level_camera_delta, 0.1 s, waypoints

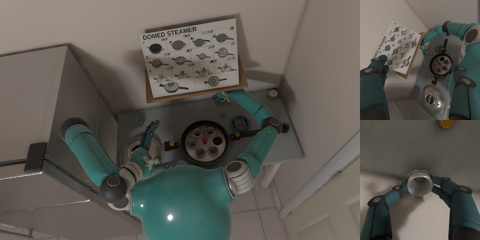R 100 1269 925, -10 91 40, -93 5 -36, 45, tips 0 -31 145, 12 30 147, -12 31 147. L -144 744 369, 48 45 75, 36 68 -64, 126, tips 0 75 145, 12 -74 147, -12 -74 147. Base. Camera 2178, -10 85 52, 99 12 0

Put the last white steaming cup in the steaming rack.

R494469455528474494486t500511497i500491498m500491498 L500500499 B500500500
